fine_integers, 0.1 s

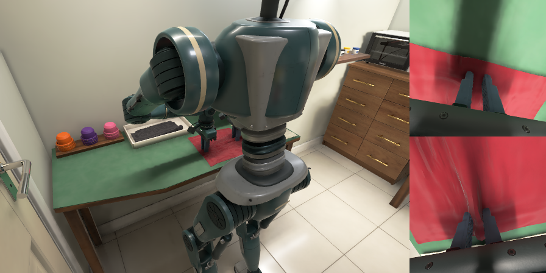R 317 -211 753, 0 1 -100, 100 -5 0, 17. L 320 -29 754, 1 2 -100, 100 -5 1, 16. Base. Camera -383 434 1374, 70 -46 -55, -54 -84 2
31747,-21060,75333,-22752,-21548,-44,1739,31967,-2874,75350,-22729,-21626,-313,1589,0,0,0

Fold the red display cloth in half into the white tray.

31635,-21161,75033,-22760,-21554,-46,1454,32190,-2748,75100,-22706,-21724,-326,1425,-3,-9,-1
